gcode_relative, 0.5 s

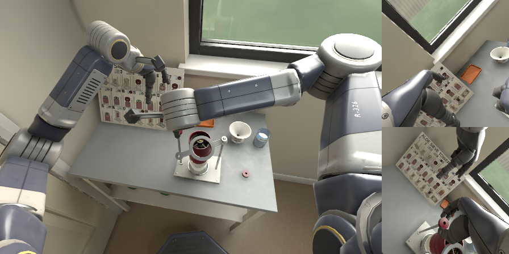R 441 8 251, 0 0 -100, 100 0 0, 23, tips 15 27 124, 23 64 125, 6 65 125, -10 43 56, -22 41 51. L 579 66 304, 0 0 -100, -87 50 0, 96, tips 15 12 123, 23 -105 125, 6 -104 125, -10 -40 66, -21 -39 59. Base. Head -5 52. Camera 110 -7 683, 62 -6 -79, -9 -100 0

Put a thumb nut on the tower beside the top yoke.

T1 G91 G1 X0.0 Y-0.1 Z3.0 A0.0 B0.0 C0.0 S26.0
T1 M100 (thumb) -1.5 -13.9 3.1
T1 M100 (index) 1.2 8.8 1.7
T1 M100 (middle) 0.3 9.0 1.9
